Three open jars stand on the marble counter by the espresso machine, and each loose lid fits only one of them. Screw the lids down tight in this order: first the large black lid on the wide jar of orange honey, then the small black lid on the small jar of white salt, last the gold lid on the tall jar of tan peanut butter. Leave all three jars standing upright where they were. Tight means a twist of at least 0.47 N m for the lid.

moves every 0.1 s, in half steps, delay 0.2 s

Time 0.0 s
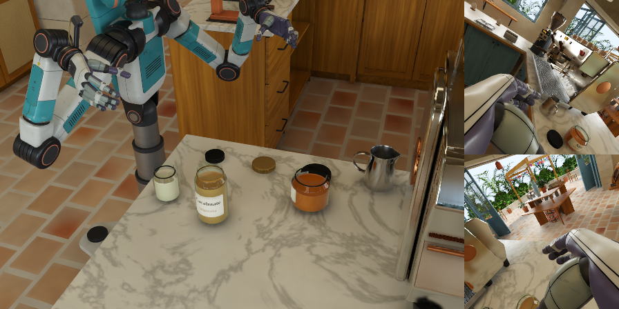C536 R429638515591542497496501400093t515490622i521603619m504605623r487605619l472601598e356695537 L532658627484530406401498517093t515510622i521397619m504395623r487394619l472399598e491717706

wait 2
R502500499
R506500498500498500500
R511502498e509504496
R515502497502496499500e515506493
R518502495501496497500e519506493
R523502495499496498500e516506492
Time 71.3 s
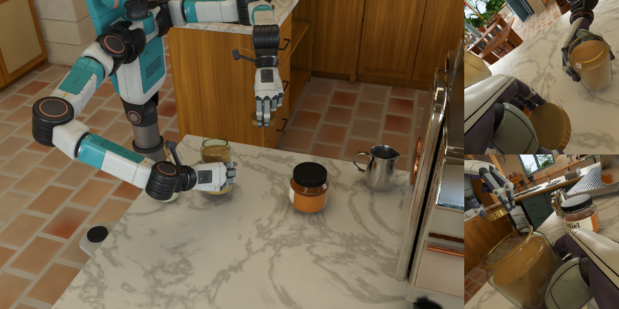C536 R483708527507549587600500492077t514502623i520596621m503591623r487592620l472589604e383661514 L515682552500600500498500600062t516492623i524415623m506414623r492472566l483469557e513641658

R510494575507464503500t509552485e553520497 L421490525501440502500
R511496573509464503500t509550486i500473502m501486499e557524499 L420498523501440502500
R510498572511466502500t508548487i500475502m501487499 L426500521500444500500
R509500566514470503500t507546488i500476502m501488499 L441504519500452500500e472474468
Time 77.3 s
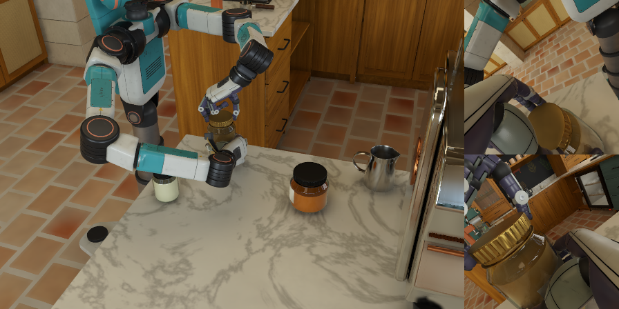C536 R486712561456534583588500547077t515502623i521595621m504591623r487591619l472589604e409676515 L486689561500600500600500496062t515492623i524415623m505414623r493471564l483469556e500649635

Lt500470494i499515500m500517497
L498494501t500493500i500503501m500504500r500500499
Lt500501500i500499500m500499500r500500499
Lr499500500e499488498
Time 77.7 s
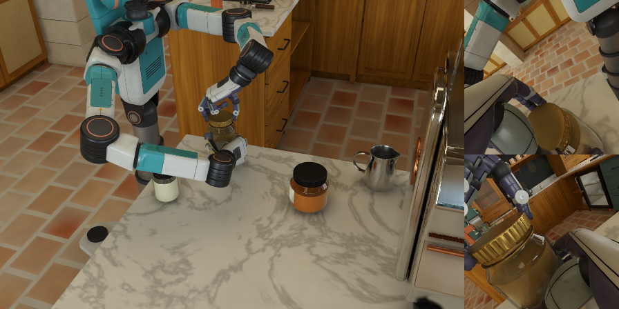C536 R486712561456534583588500547077t515502623i521595621m504591623r487591619l472589604e409676515 L486689561500600500600500496063t514492623i525415623m506414623r493471564l483469556e500649635

Lt500499500i499499500m500499500r499500500
Ri501475502r500494501 L498498501500498500500t500499500m500499500r500500499
L500504500500480500500t500502500i500497500m500496500r500500499
L503504501500460500500t500506499i500492499m500493500r500500503l500501504
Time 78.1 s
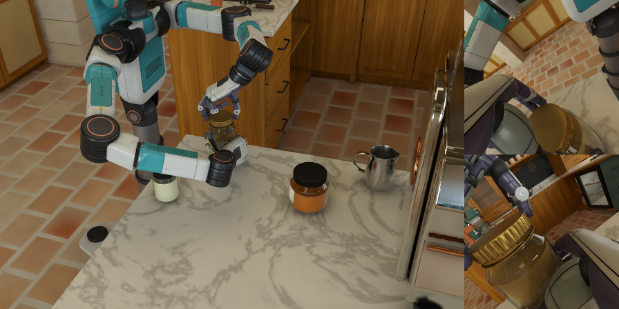C536 R486712561456534583588500547077t515502623i521595621m504591623r487591619l472589604e409675515 L486688561500600500600500496068t515495623i524413623m506412623r492471565l483469557e500647635

L502502503500432500500t500508499i499488498m500490500r499499507l499500508e549496569
Ri500475502r500496500 L499500503500408500500t501505499i499492498m500494500r499499505l499500506
L499498503500400500500t501501500i500498500m500498500r499500503l500498509e546466590
L498498501500400500500r500499503l500498507
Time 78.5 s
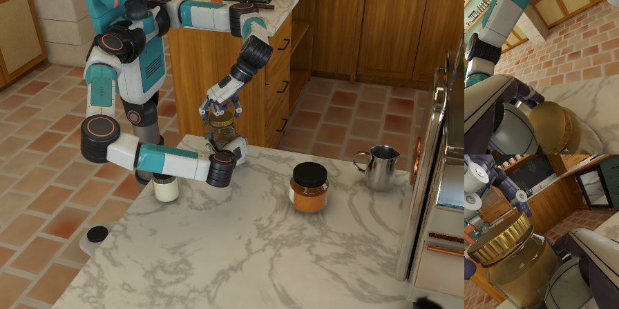C536 R486712561455534583588501547077t515502623i521596621m504591623r487591620l472589604e409676515 L486689561500600500594499535083t514502622i524404621m506404623r492471570l482470561e506647644

L498498501498408501500t500499500r500499503
L498498501498416501500r500499503e495414541
L498498501498422501500r499499503l500499502
Rt502545488r500495501 L497498502499428498500l500499502
